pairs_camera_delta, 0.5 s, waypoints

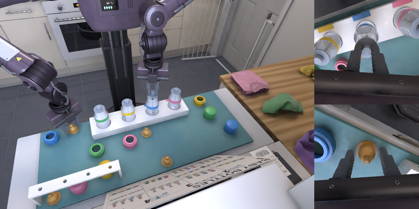R -347 94 766, -4 68 73, 64 -55 54, 45. L -17 -54 736, -3 68 74, 100 6 -1, 18. Base. Camera 670, 3 -68 -73

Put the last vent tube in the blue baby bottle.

R: position x=+0 y=+2 z=+2 rotation rx=-0.1 ry=+0.0 rz=-0.1 | L: position x=-1 y=+12 z=+13 rotation rx=-0.2 ry=-0.1 rz=+0.0 grip=-18 | base forward=+0 left=+0 turn_left=+0.0
